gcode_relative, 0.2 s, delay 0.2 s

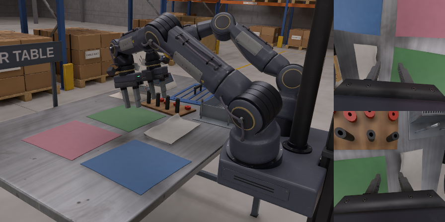R 569 -85 104, -27 1 -96, -96 2 27, 47. L 572 86 105, -27 0 -96, 96 -2 -27, 46. Base. Camera -175 986 491, 52 -79 -33, -83 -56 5

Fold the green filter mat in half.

T1 G91 G1 X31.8 Y-0.4 Z-4.6 A-0.4 B-4.6 C0.0 S53.8
T2 G91 G1 X32.1 Y-0.6 Z-4.4 A-0.2 B-4.3 C0.1 S53.2
